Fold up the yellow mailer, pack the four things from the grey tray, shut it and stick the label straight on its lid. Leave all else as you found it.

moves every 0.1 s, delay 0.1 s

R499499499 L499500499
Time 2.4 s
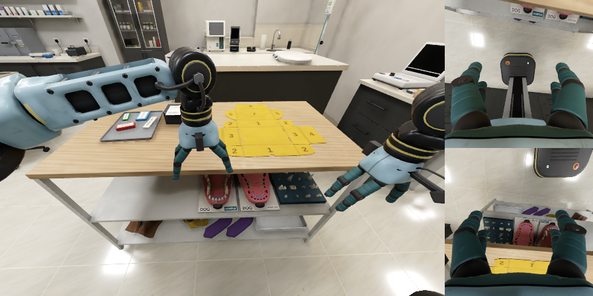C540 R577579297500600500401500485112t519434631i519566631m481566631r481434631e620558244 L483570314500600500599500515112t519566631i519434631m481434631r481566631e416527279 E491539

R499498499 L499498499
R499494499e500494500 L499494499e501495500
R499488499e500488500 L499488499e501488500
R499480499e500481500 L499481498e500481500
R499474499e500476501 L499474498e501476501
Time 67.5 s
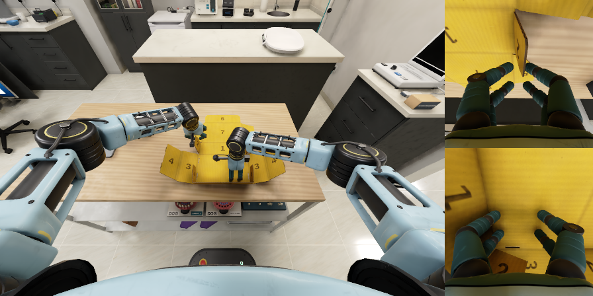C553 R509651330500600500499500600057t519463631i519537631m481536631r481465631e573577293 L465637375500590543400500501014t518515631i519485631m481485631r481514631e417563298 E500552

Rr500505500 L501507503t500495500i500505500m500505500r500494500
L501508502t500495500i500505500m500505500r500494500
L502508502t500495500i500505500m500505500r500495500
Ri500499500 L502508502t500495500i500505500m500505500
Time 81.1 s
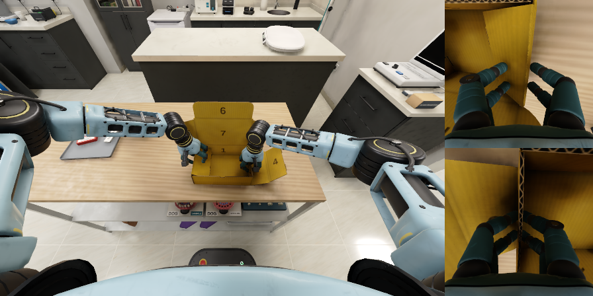C553 R526647334500600500400500500000t518495630i519507630m481506628r481493629e584570289 L469636339516598513401516504035t519526631i519474631m481476631r481525631e406544293 E500552

L502506499501500526500t500499500e542506515
L502507499501500526500r500499500
L502509499502500525500i500501500m500501500r500499500
L501513499502500525500i500500501
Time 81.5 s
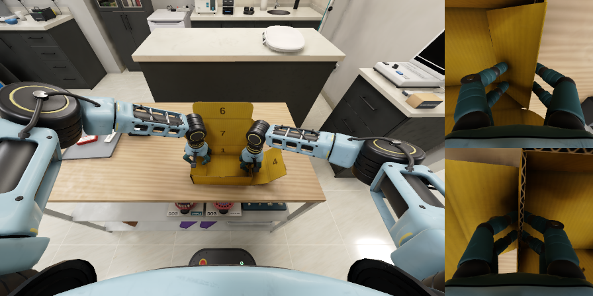C553 R526647334500600500400500500000t518495629i519507630m481506628r481493629e584570289 L469638339488598514401487504035t519526631i519475631m481474631r481527631e419544298 E500552

L500515499501500524500t500494499i500500501m500505500r500495500e543523506
Re500502500 L499513498t500494500i500499500e528522503
L498508498t500494500i500500499m500505500e510515500
L496504498501500501500t500501500m500505500r500501500
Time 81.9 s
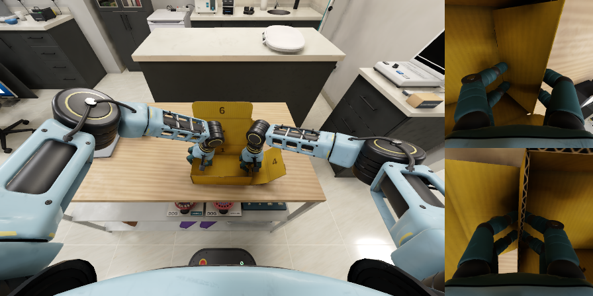C553 R526647334499600500400499500000t519495629i519507630m481506628r481493629e584570289 L469641339462592515408462504031t519522631i519475631m481478631r481525631e432549300 E500552

L495504498501500497500t500498499i500501500m500501500r500499500
L495503499500500492500t500492497i500510498m500509497r500489497
L494502499500500487500t500492498i500508499m500507498r500490498
L494501500499500483500i500508499m500507498
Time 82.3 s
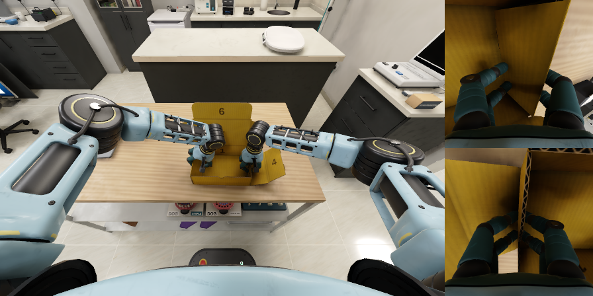C553 R526648334499600500400499500000t519495629i519507630m481506628r481493629e584570289 L468643339464592515407463503028t519521631i519476630m481480631r481523631e431551300 E500552

L494500500500500481500i500509498m500508498r500493498
L494500500500500480500t500495499i500511498m500510497r500493498
L494499500500500480500t500494498i500512496m500512496r500493497
L494499499500500480500t500494498i500513496m500513495r500492497
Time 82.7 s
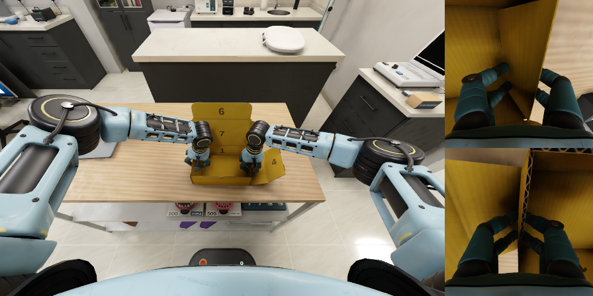C553 R526648334499600500400499500000t519495629i519507630m481506628r481493629e584570289 L467644339482597515402481504024t519518630i519478631m481481631r481519630e420551299 E500552

L495499499500500481500t500493498i500513496m500514495r500492498
L496500499500500486500i500513496m500515495r500492498
Lt500493497i500513495m500515494r500491497
L499500499500500496500t500493497i500514495m500516493r500491497
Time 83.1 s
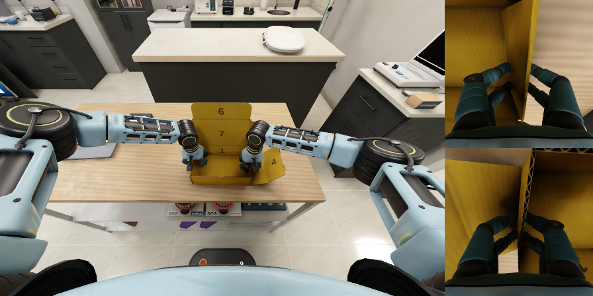C553 R526648334499600500400499500000t519495629i519507630m481506628r481493629e584570289 L466644339501599514400501504019t519516630i519481630m481483630r481516629e409552295 E500552

Lt500493497i500515494m500518492r500491497
Lt500492498i500516494m500519492r500490497
Li500517493m500520491r500489496
Lt500491497i500518492m500520490r500487495
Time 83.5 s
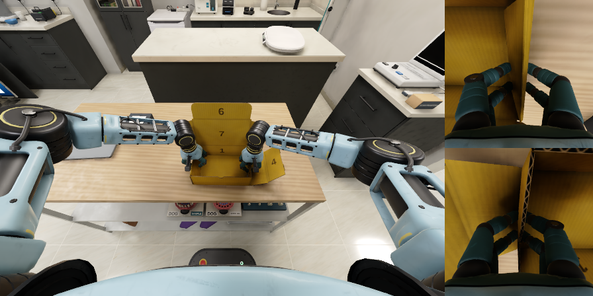C553 R526648334499600500400499500000t519495629i519507630m481506628r481493629e584570289 L466644339504599514400504504017t519515629i519482630m481484630r481515628e408552294 E500552

Lt500490496i500519492m500521490r500486495
Lt500489496i500520491m500522489r500485494
Lt500489496i500521490m500523488r500485494
Lt500488495m500524487r500484493
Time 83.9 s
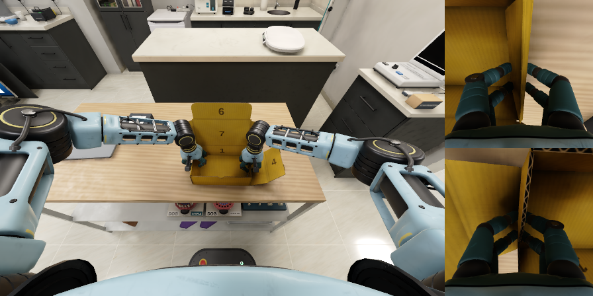C553 R526648334499600500400499500000t519495629i519507630m481506628r481493629e584570289 L466644339505599514400504504015t519514629i519483630m481485630r481514628e408552294 E500552

L499499499503501498500t500489496m500523488r500485494e498496500
Ri501467477m501473481r501528482 L497499499510504495500t500491497i500518492m500521490r500488496
L495499499518506492500t500492497i500517492m500520490r500489496
L495498498523508489500t500493498i500516493m500519491r500490497
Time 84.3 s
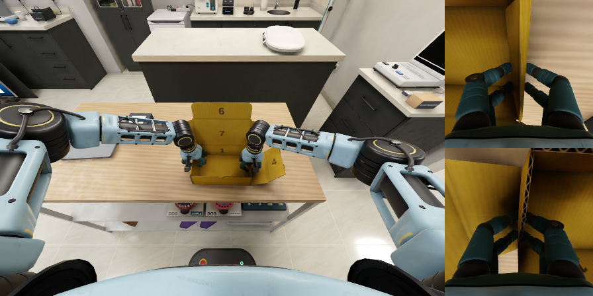C553 R526647334499600500400499500000t519495629i519507630m481506628r481493629e584570289 L466643339506598517400505506014t519513628i519483629m481485630r481514628e406550294 E500552

L495499498525509488500t500495499m500517492
L496500498526508487500i500515493m500515492r500490496
L497501498526506487500t500496499i500513494m500512494r500491496
L498501499527505487500t500497500i500512495m500510495r500492497
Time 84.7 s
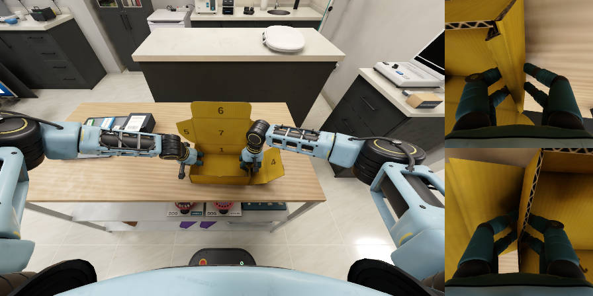C553 R526647334499600500400499500000t519495629i519508630m481506628r481493629e585570289 L465643340520589540403515517014t519513628i519483629m481488629r481515630e397552288 E500552

L498500499524504489500t500498500i500511496m500508496r500493497
L498500499517502493500
L498500499509501496500t500498500i500510497m500507497r500494498
Lt500499500m500506497r500496498
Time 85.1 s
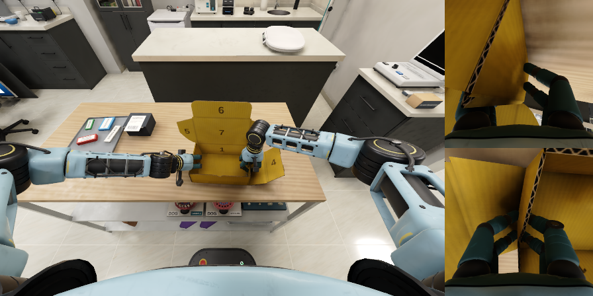C553 R526647334499600500400499500000t519495629i519508630m481506628r481493629e585570289 L465642340533573560406521526014t519513629i519483629m481488629r481515629e388561280 E500552

hold
Rt499520488i501467477m501472481r501528481 Li500509497m500506497r500497499
Ri501467477m501473481r501528481 Li500510496m500507497r500496499
Ri501467476m501473481r501528481 Lt500493498i500518492m500514493r500488495
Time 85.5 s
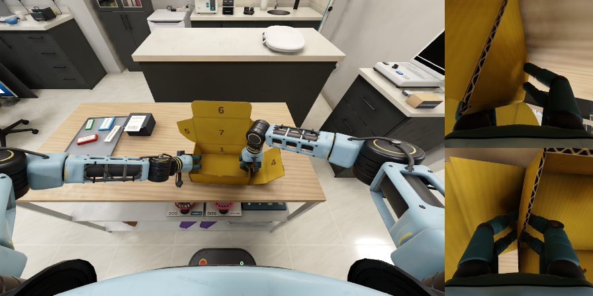C553 R526647334499600500400499500000t519495629i519508630m481506628r481493629e584570289 L465642340534571562406522527015t519514629i519482629m481488629r481515629e387563279 E500552

Ri501467476m501473481r501528481 Lt500492497i500519491m500516492r500486494
Ri501467476m501473481r501528481 L499503500m500515492r500487494
Ri501467476m501473481r501528481 L500506499t500494498i500517493m500514493r500489496
Ri501467476m501473481r501528481 L500508499i500516493r500490496
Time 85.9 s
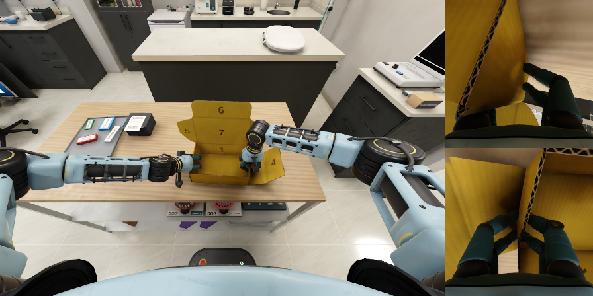C553 R526647334499600500400499500000t519495629i519508630m481506628r481493629e584570289 L465642340534571562406522527012t519512628i519484628m481489628r481513628e387563279 E500552

Ri501467476m501473481r501528481 L500511499m500513493
Ri501467476m501473481r501528481 L500513499t500495499i500515494r500491496
Ri501467476m502473481r502528481 L500515499t500494498i500512496m500512495r500488495
Ri502467476m502473481r502528481 L500515499
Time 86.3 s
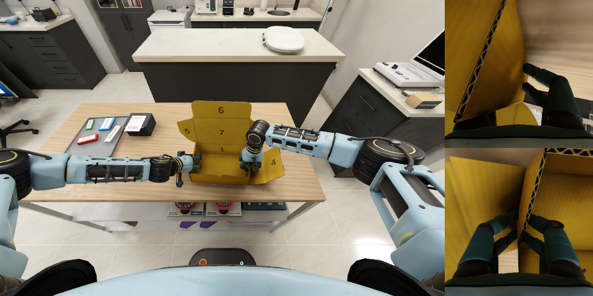C553 R526647334499600500400499500000t519495629i519508630m481506628r481493629e584570290 L465643341534571562406521527008t518512628i519487627m481490627r481512628e387564280 E500552

Ri502467476m502473481r502528481
Rt498520488i502467476m502473481r502528481 Li500507497m500509496r500490496
Ri502467476m502473481r502528481 Lt500495498r500491496
Ri502467476m502473481r502528481 Li500505498m500508497r500492497
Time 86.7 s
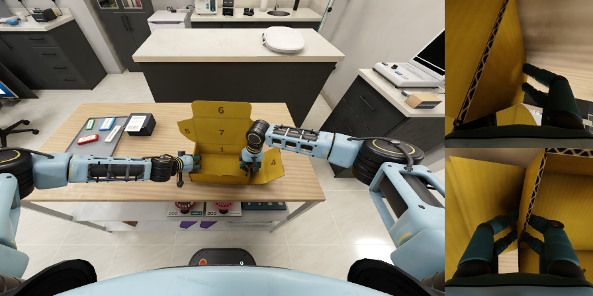C553 R526647335499600500400499500000t518495629i519508630m481506628r481493629e584570290 L465644341533572562406521526006t518512628i519490627m481491627r481512627e388564281 E500552

Rt499520488i502467476m502473481r502528481 Lt501496499
Ri502467476m502473481r502528481 Lt501495499i500506498m500509496r500491497
Ri502467476m502473481r502528481 Lt501494498i500507497m500510495r500490496
Ri502467476m502473481r502528481
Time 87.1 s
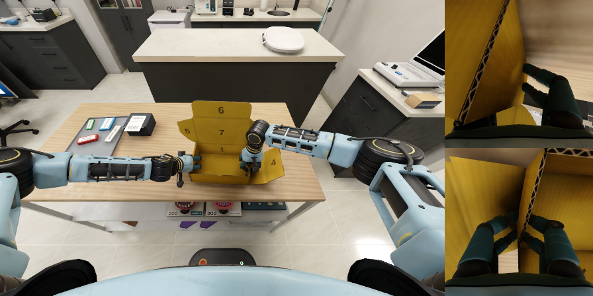C553 R526647335499600500400499500000t518495629i519508630m481506628r481493629e584570290 L465644341533572561406521525006t518512628i519490627m481491628r481512627e388564281 E500552

Ri502467476m502473481r502528481 Lt500495498m500509496r500491497
Ri502467476m502473481r502528481 L500513500i500506498m500508496
Ri502467476m502473481r502528481 L500515500
Ri502467476m502473481r502528481 L500516500
Ri502467476m502473481r502528481 Lt501494498i500507497m500510495r500490496
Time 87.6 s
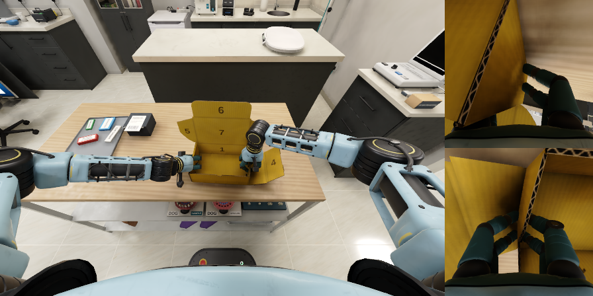C553 R526647335499600500400499500000t518495629i519508630m481506628r481493629e584570291 L465644342532572561406521525006t518512628i519490627m481490627r481512627e388564281 E500552

Ri502467476m502473481r502528481
Ri502467476m502473481r502528481 Li500508496m500511495r500489496
Ri502467476m502473481r502528481
Ri502467476m502473481r502528481 Lt500493498i500509496r500489496
Ri502467476m502473481r502528481
Ri502467476m502473481r502528481
Ri502467476m502473481r502528481 L500513500t501494498i500507497m500510496r500490497
Ri502467476m502473481r502528481 L499505502501504499500t500498499i500503499m500504498r500496499
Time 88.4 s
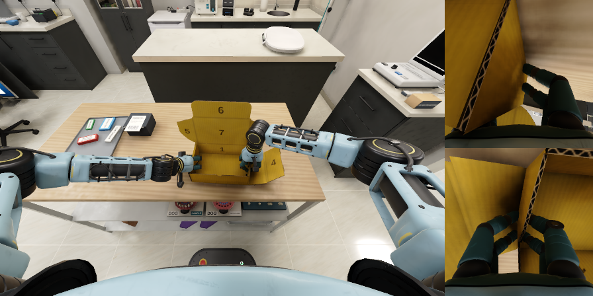C553 R526647335499600500400499500000t518495629i519508630m481506628r481493629e584570291 L464645342532572561405521525005t518512628i519490627m481491627r481512627e389564281 E500552

Ri502467476m502473481r502528481 L498495505498506500500t500501500i500499500m500499500r500501500
Ri502467476m502473481r502528481 L499492506489504505500t500503500i500497500m500497500r500503500
Rt499517491i502471481m502476485r502524485 L500491506479501510500t500505500i500496500m500495500r500504500e525460527
Rt500507497i501487494m501489495r501511495 L503494501471495517500t500513502i500487502m500485502r500514502e537465533
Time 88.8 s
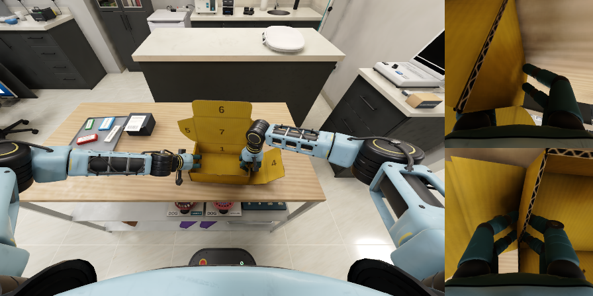C553 R526647334500600500400500500000t518495629i519508630m481506628r481493629e584570289 L465643342531577555405519526011t518514628i519487628m481488628r481514627e390560281 E500552

Rt500499500i500501500m500501500r500499500 L508499494468490522500t500513503i500483503m500481503r500513503e548478535
Rt500497500i500503500m500503500r500497500 L513506488467488525500t501511503i500482503m500486503r500511503e559494535
R500499498t500496500i500504500m500504500r500496500 L517512485467489526500i500492501r500507502e568506533
R500486499t500485500i500513500m500515501r500486501 L515514487474493520500e558511524
